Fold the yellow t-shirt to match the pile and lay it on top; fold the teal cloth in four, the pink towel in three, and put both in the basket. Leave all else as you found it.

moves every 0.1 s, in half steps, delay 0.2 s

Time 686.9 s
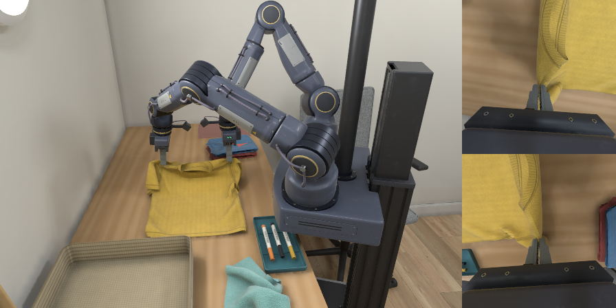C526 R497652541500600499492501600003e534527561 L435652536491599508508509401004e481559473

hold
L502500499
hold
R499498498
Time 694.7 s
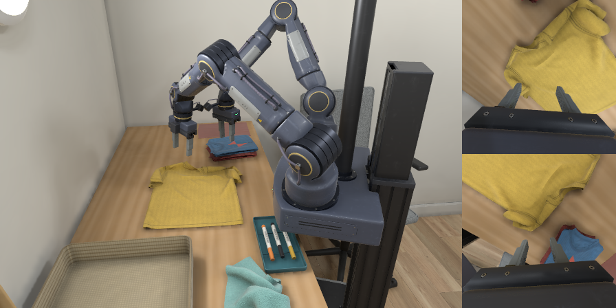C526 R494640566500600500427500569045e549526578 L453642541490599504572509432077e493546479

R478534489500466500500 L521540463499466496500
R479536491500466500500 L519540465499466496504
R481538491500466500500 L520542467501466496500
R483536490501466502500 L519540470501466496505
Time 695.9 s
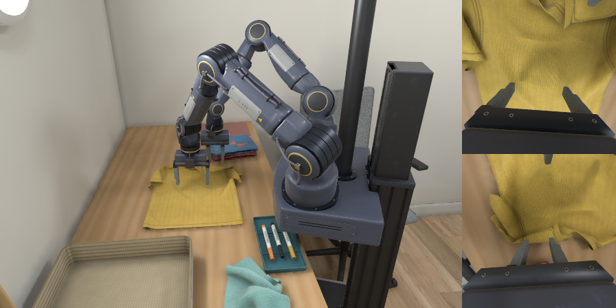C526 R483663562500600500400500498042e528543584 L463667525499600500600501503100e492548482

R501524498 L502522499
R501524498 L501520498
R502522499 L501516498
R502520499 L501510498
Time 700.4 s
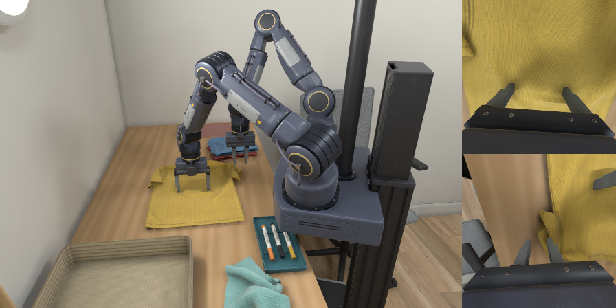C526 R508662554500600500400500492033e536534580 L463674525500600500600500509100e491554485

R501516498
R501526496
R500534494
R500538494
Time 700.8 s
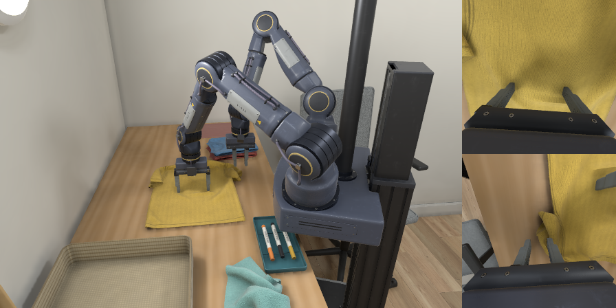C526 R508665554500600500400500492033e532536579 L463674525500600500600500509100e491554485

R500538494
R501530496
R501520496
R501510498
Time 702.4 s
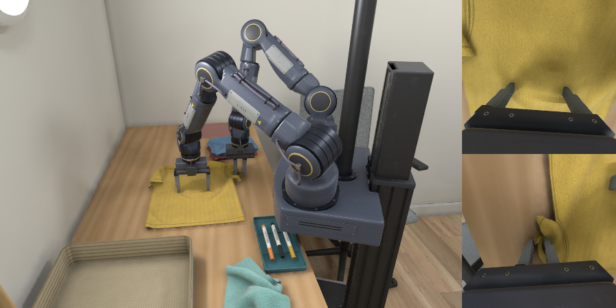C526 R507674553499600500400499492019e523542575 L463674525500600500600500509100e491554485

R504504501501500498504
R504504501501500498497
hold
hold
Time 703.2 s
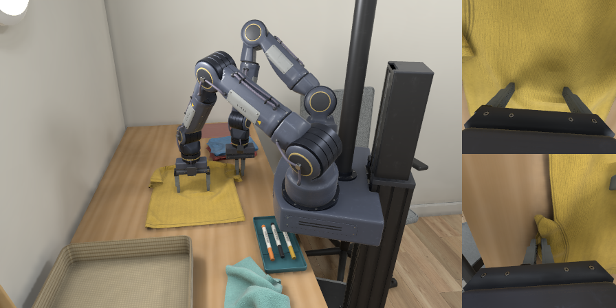C526 R507674553499600500400499492005e524542576 L463674525500600500600500509100e491554485

hold
hold
hold
R504504499500500500490
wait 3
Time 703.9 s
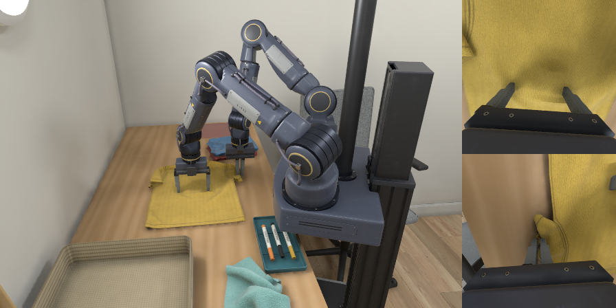C526 R507674553499600500400499492005e524542576 L463674525500600500600500509100e491554485

hold
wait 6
R506500500
R511494503
R514486504
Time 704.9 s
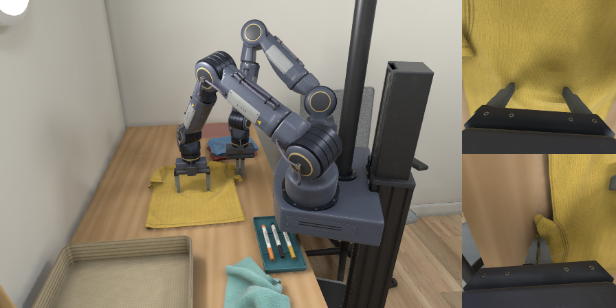C526 R507674553499600500400499492004e524542576 L463674525500600500600500509100e491554485

R514480506
R517480508
R517484508
R517490510
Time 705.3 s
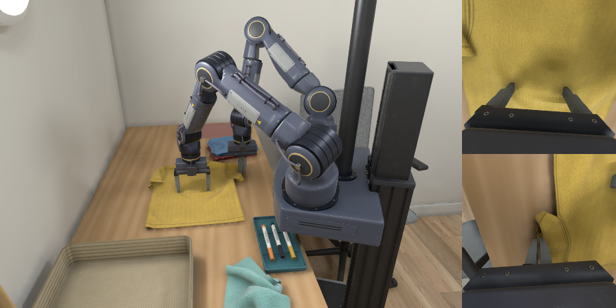C526 R510670555500600500400500492004e528539577 L463674525500600500600500509100e491553484

R517496510
R522500512
R525500514
R520500513
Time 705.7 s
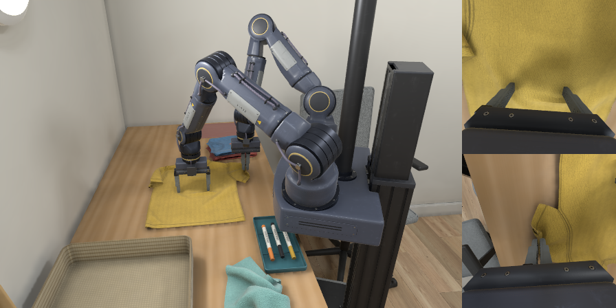C526 R513669557500600500400500492004e530537578 L463674525500600500600500509100e491553484

R520498513
R517498510
R512500507
hold
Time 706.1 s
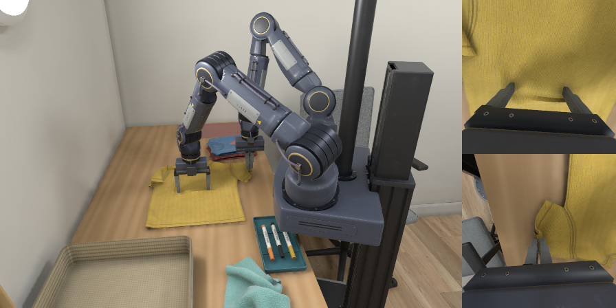C526 R518669560499600500400499492004e532536579 L463674525500600500600500509100e491553485

hold
hold
L502486493500500500492
L506468490500500500490
L511446487500502500490
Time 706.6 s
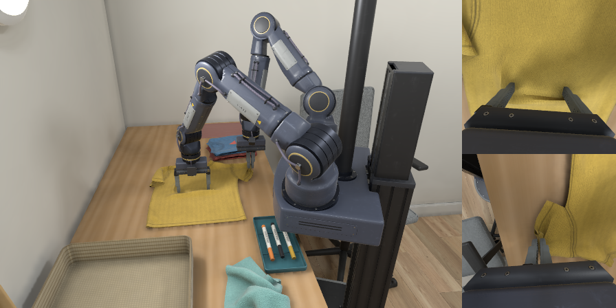C526 R518669560499600500400499492004e533536579 L463674525500600500600500509100e491553484

L517434485
R501498498 L517440481500500500490
L521456478500500500483
L527476470
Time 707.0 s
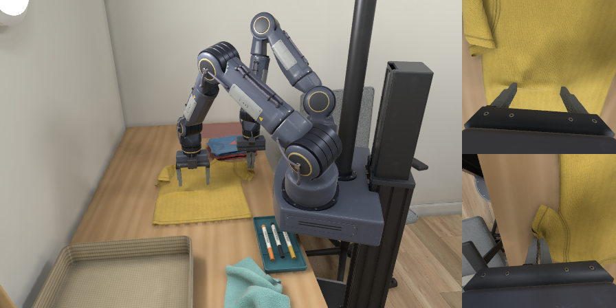C526 R519669560500600500400500492004e533536579 L465664522500600500600500508090e494545480

L534492459500500500493
L546500443
L556502434500500500492
L566502423
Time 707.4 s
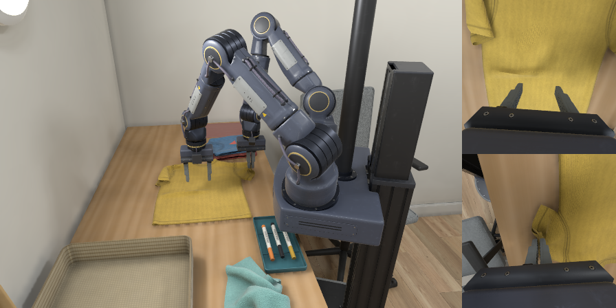C526 R519669560500600500400500492004e533536579 L470658516500600500600500508066e498538475

L568502417500500500493
L568502417
L567502421499500498493
L561502429
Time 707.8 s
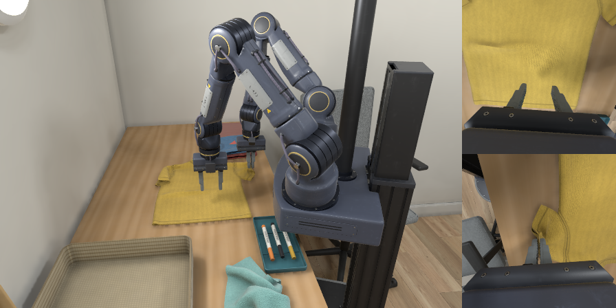C526 R519669560500600500400500492004e533536579 L485659498499600501600501508051e504529467

L552500440498500501492
L537500454
L523500471
L512500484
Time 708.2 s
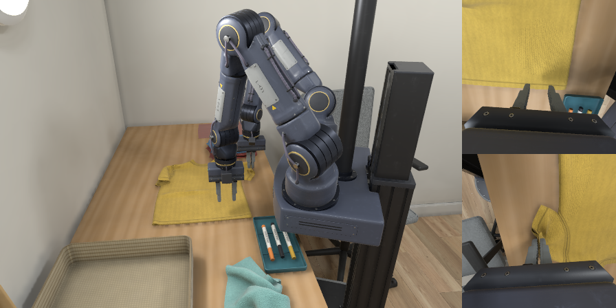C526 R518669560500600500400500492004e533536579 L496659485500600500600500508036e508526464

L505500495
hold
hold
L515508502500500500497
L529518506
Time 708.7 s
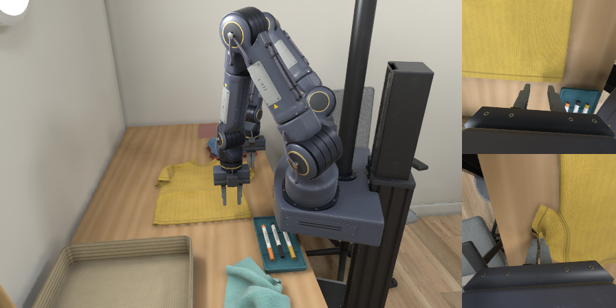C526 R518669560500600500400500492004e533536579 L499659481500600500600500508036e509525464

L543528513
L550534515
L547536514
L536532511502500499495
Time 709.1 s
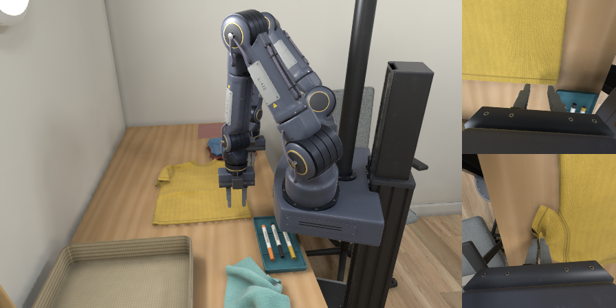C526 R518669560500600500400500492004e533536579 L504663483500600500600500508036e510527472

L522526504
L511520501
L504518499
L504516499
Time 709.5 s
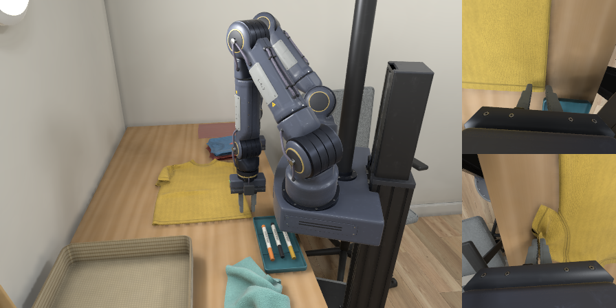C526 R519669560500600500400500492004e533536579 L512671485500600500600500508028e512534487

L502512499
L502508499
hold
hold
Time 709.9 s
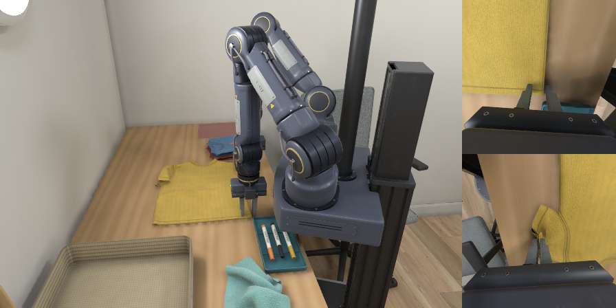C526 R518669560500600500400500492004e533536579 L513674485500600500600500508028e511537490

hold
L501502498500500500496
hold
hold
hold
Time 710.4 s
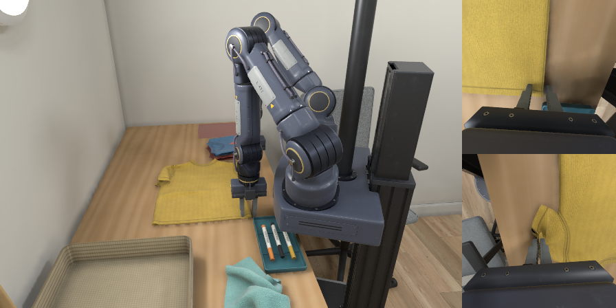C526 R519669560500600500400500492004e533536579 L513674485500600500600500509028e512537490

hold
hold
hold
L502502499500500500497
L502502499500500500496
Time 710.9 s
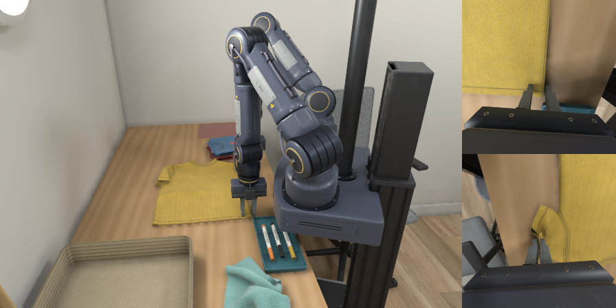C526 R519669560500600500400500492004e533536579 L513674485500600500600500509024e512537490

hold
L501502498499500498497
hold
hold
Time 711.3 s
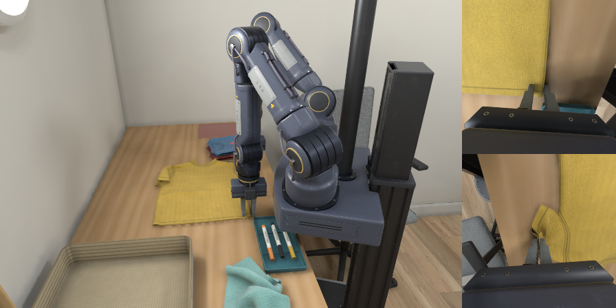C526 R519669560500600500400500492004e533536579 L513674485500600500600500509017e512537490

hold
L504502499500500500496
hold
hold
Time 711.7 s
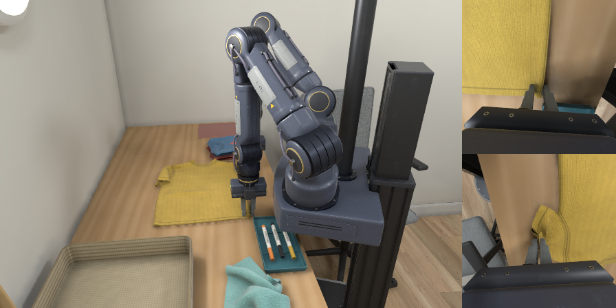C526 R519669560500600500400500492004e533536579 L513674485500600500600500509013e512537490

L501502498
L501502498502502499496
hold
hold
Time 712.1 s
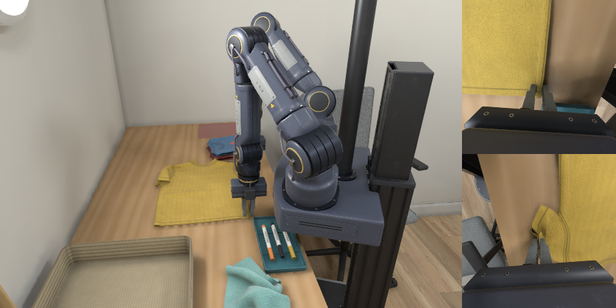C526 R519669560500600500400500492004e533536579 L513674485500600500600501509010e512537491

hold
L501502498499500498497
hold
L501502498500500500500
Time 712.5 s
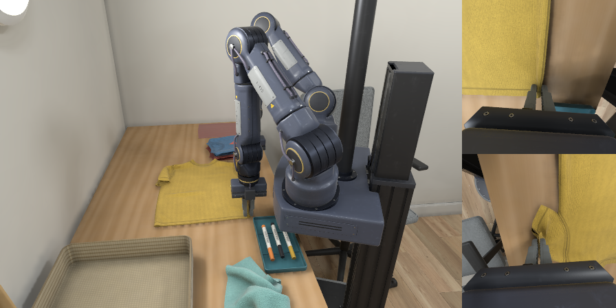C526 R519669560500600500400500492004e533536579 L513674485500600500600500508004e511537490

hold
hold
hold
hold
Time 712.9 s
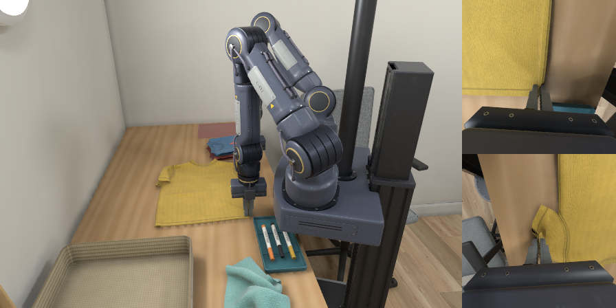C526 R519669560500600500400500492004e533536579 L513674485500600500600500508004e511537490

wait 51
L499498498
L497492497
L491484498500500500495
L487476497
L487476497
L489480497
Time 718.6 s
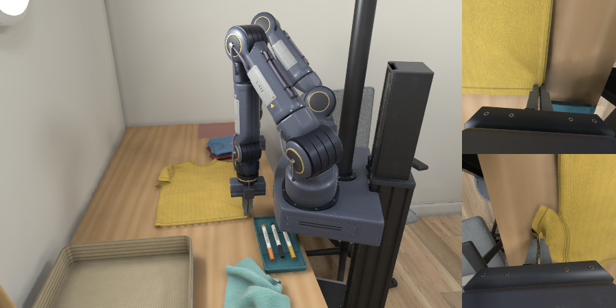C526 R518669560500600500400500492004e533536579 L511672485500600500600500508004e511534485

L493488498
hold
L502498499
hold
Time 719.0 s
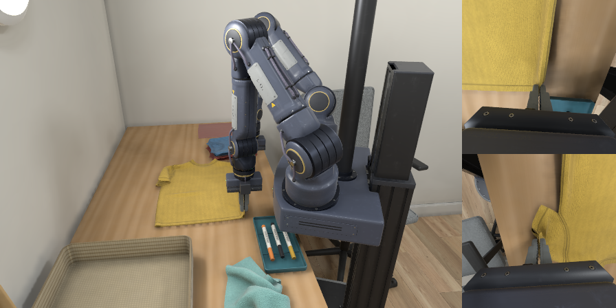C526 R518669560500600500400500492004e533536579 L509668485500600500600500508002e511531481

hold
hold
hold
R498492501 L499498498
R492484502 L498496499
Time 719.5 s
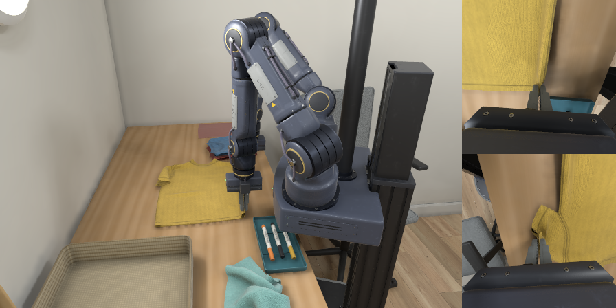C526 R519669560500600500400500492004e533536579 L509668485500600500600500508002e511531481

R486474502 L493492498
R480464503 L489488497
R476460505 L487486497
R474458505 L487486497
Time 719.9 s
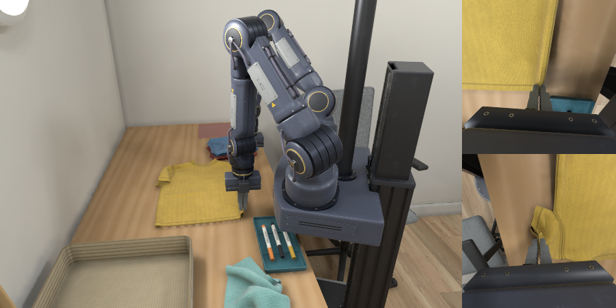C526 R515664561500600500400500492004e539533582 L507666485500600500600500508002e510530478

R474462503 L487488497
R472466504 L486490496
R471472502 L484492496
R469476500 L485492498
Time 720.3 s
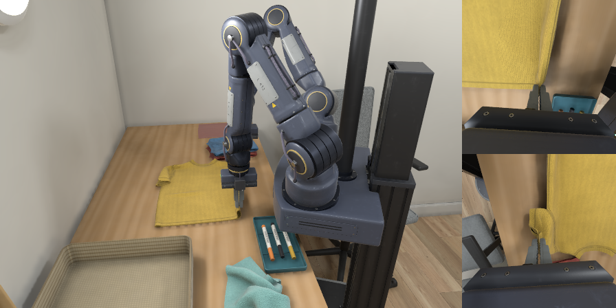C526 R510656562500600500400500492004e545531583 L504664484500600500600500508002e509528473

R467480501 L485492498
R465482501 L485492498
R463484500 L484494496
R464486498 L484496496
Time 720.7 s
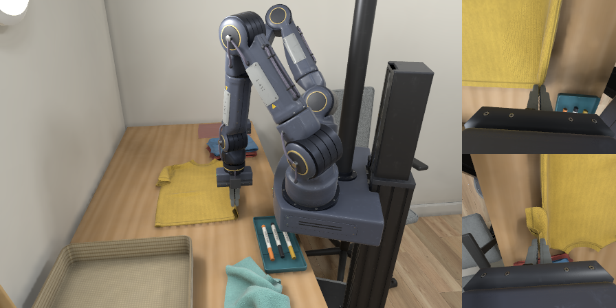C526 R502651563500600500400500492004e546531584 L500662484500600500600500508002e508527469

R462488496 L482496497
R463494496 L482498497
R463500496 L483498499
R463502496 L485500498
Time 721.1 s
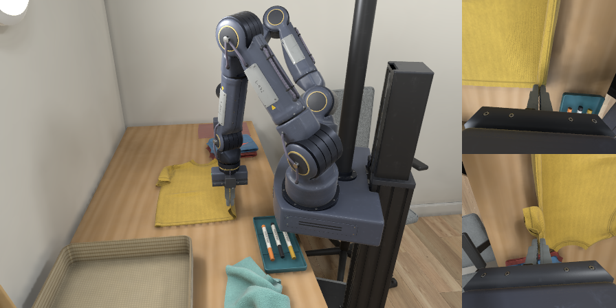C526 R495649563500600500400500492004e543532584 L497662484500600500600500508002e507527467

R462508496 L485504498
R462512496 L485506498
R463516496 L485506498
R463518496 L486508496
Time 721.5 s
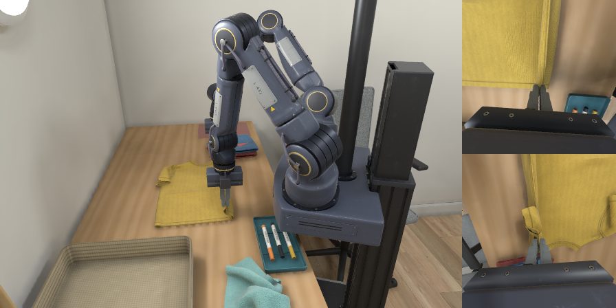C526 R485651562500600500400500492004e536537584 L493663483500600500600500508002e504529465

R466518497 L487508497
R468520497 L487508497
R468524497 L489510497
R467530495 L489512497
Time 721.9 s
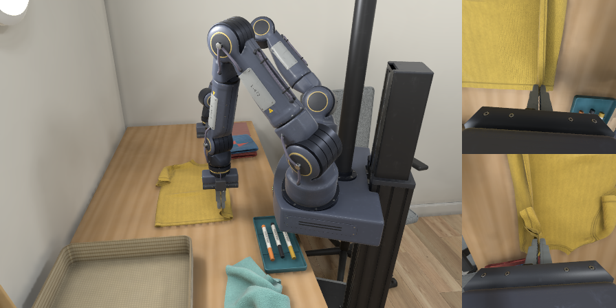C526 R478655562500600500400500492004e531541583 L490664483500600500600500508002e502530465

R467536495 L487514497
R467540495 L487516497
R470538496 L489514499
R474536497 L491512498
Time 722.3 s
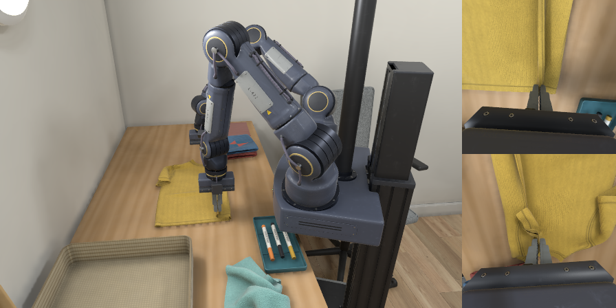C526 R470663561500600500400500492004e522549582 L487668483500600500600500508002e498534465

R482528497 L495510497
R489518497 L498506499
R496508499
L500500500
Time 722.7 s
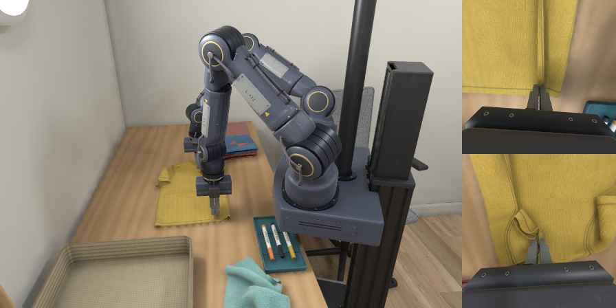C526 R466669560500600500400500492004e517554581 L485670483500600500600500508002e496535466

hold
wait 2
R499502498 L501502498
R499506498 L499506498
R498508499 L498508499
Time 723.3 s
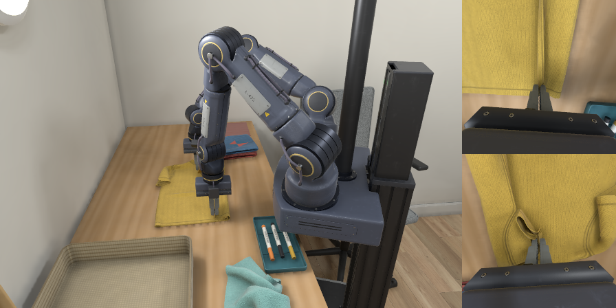C526 R465670560500600500400500492004e516556581 L485670483500600500600500508002e496536466

R498508499500500500510 L498506499500500500510
R498504499500500500505 L498504499500500500506
R498500499500500500511 L498502499500500500511
R498500499 L498502499
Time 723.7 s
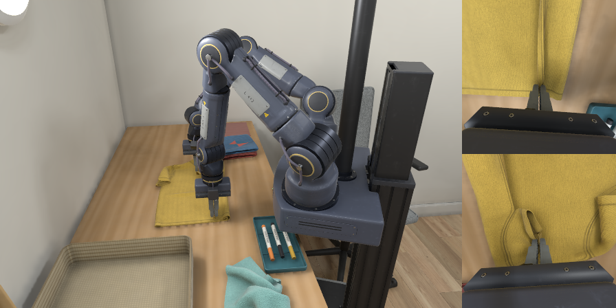C526 R465672560500600500400500492004e515557581 L484672483500600500600500508002e494537467

R498500499500500500518 L498500499500500500518
R496500499 L498500499
R495500497 L496500499
R491500496 L491500498
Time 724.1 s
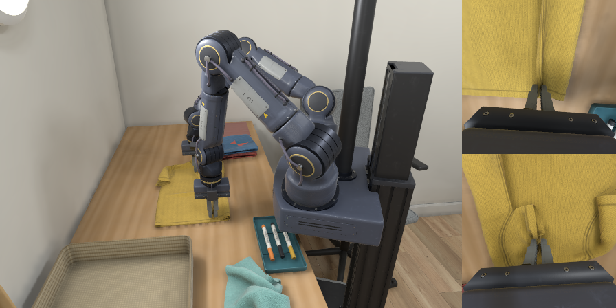C526 R464672560500600500400500492012e515558581 L483672483500600500600500508012e494538466

R486498496 L489498499
R479498493 L485500498
R477498492 L482500497
R477500492 L481500497
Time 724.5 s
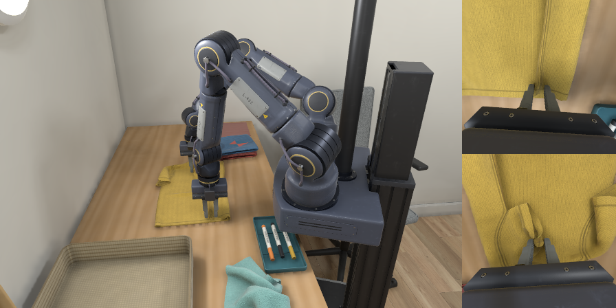C526 R462672560500600500400500492022e514559580 L481672482500600500600500508020e493538465

R479498491500500500505 L481498497501500502504
R485488492 L481490497
R490474493501500502509 L481478497500500500506
R493460491 L482466497
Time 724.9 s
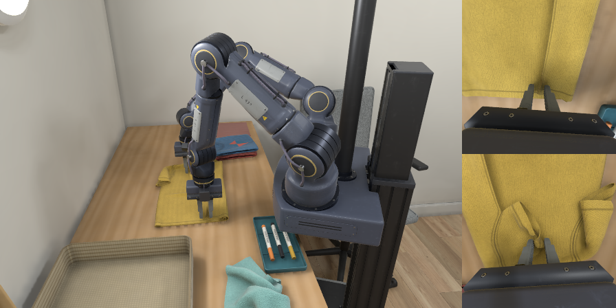C526 R456672558500600500400500492022e511562579 L477673482500600500600500508020e491539463

R493450490500500500511 L480458495500500500508
R492452488 L478460494
R490458486 L474466495
R488470487 L467478495
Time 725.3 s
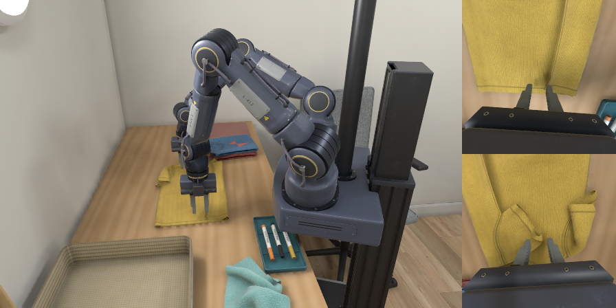C526 R454665556500600500400500492034e513558577 L473666481500600500600500508028e493536457

R482478482 L457488493
R478486479 L447492490
R473488477 L439494488
R470488475 L432494488
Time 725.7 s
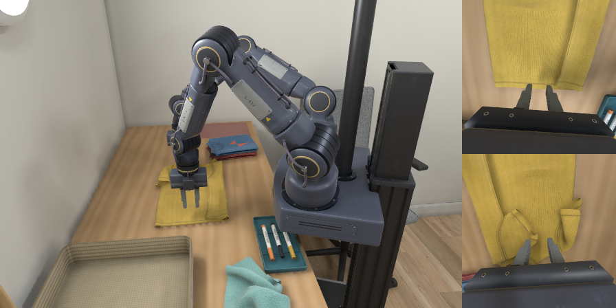C526 R451658553500600500400500492034e513556575 L465661480500600500600500508028e493535451

R470488475 L432494488
R473490478 L437494491
R476490480 L446496492
R484494486 L460496492
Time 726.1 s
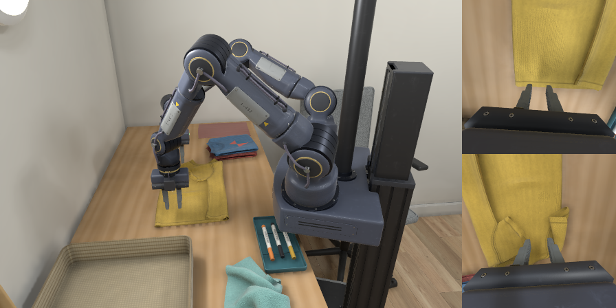C526 R444656548500600500400500492034e508559570 L449660478500600500600500508028e487540447

R489496491 L474496495
hold
hold
hold
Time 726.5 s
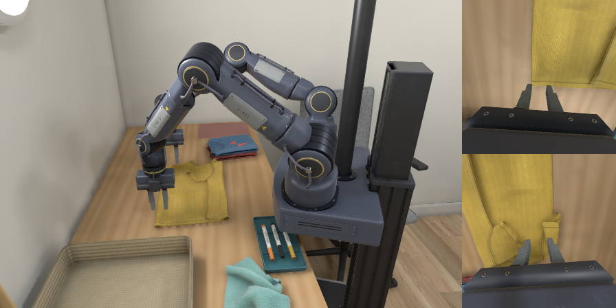C526 R440655545500600500400500492034e507561568 L441659476500600500600500508028e485543446

L500498500
hold
R502498501
hold
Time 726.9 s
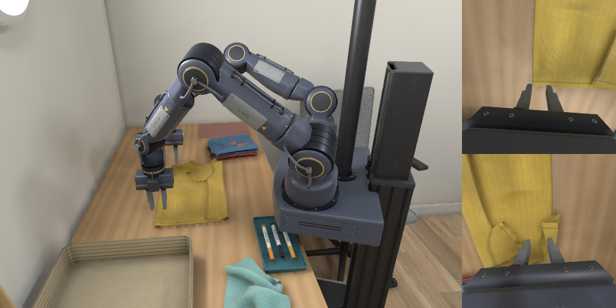C526 R440655545500600500400500492034e507561567 L441659476500600500600500508028e485543446

R502498501
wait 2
R499508496 L502508499
R493518491 L502518499
R489530489 L501530498
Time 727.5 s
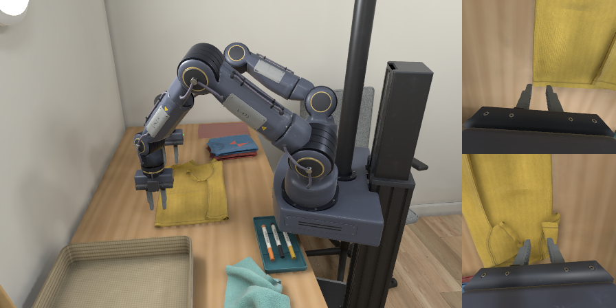C526 R440655545500600500400500492034e507561568 L441659476500600500600500508028e485543446

R486536487500500500497 L501536498
R488540487 L501536498
R493538490 L499532498
R496534495501500502500 L502526499
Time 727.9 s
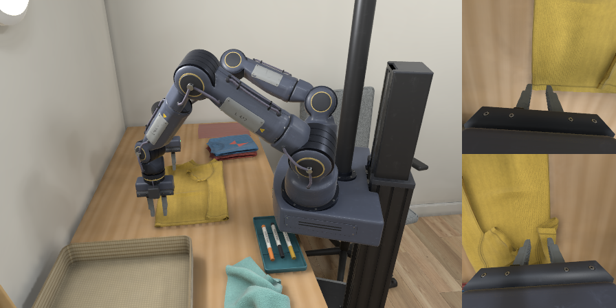C526 R437662543501600500400501492034e504566565 L440666476500600500600500508028e482547447

R499530498 L502520499
R502526499 L502514499
R502524501 L502514499
R502518501 L502510501
